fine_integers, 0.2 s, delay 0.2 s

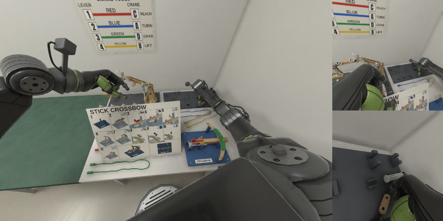R 537 -544 24, -16 -6 -99, 31 -95 0, 40, tips 15 9 124, 15 84 125, 6 44 74, -10 40 66, -21 39 60. L 451 -26 364, -23 -62 -75, -94 34 1, 19, tips 15 -23 124, 15 -71 126, 6 -43 74, -10 -40 66, -21 -39 60. Base. Head -24 49. Camera 95 -33 627, 60 -27 -75, -41 -91 0
53729,-54398,2354,30603,4939,-2595,3993,1504,920,12410,1507,8440,12529,649,4386,7422,-982,3996,6602,-2115,3854,5959,45067,-2581,36393,14324,-20351,5377,1911,1488,-2307,12440,1506,-7088,12561,620,-4348,7443,-976,-3986,6572,-2107,-3931,5985,0,0,0,-4210,8502

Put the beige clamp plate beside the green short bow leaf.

53721,-54386,2242,30601,4935,-2585,3141,1495,1527,12408,1505,7951,12528,616,4399,7385,-986,3987,6601,-2088,3858,5966,45062,-2566,36395,14323,-20343,5373,1905,1556,-2285,12433,1490,-7094,12554,611,-4353,7457,-978,-3986,6567,-2175,-3910,5916,3,-11,4,-4208,8501
